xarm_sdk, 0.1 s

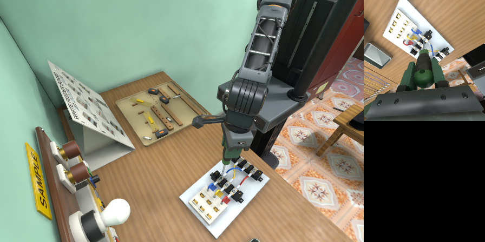R 481 249 1015, 1 0 -100, -53 -85 0, 31. Base. Camera 796 447 1484, -41 -56 -72, -81 58 0
arm.set_servo_cartesian([481.4, 248.6, 1015.4, -179.8, -0.7, -32.3])
arm.set_gripper_position(280)
base.move(0.0, 0.0, 0.0)

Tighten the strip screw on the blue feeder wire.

arm.set_servo_cartesian([480.4, 247.6, 1015.9, -180.1, -0.9, -1.8])
arm.set_gripper_position(197)
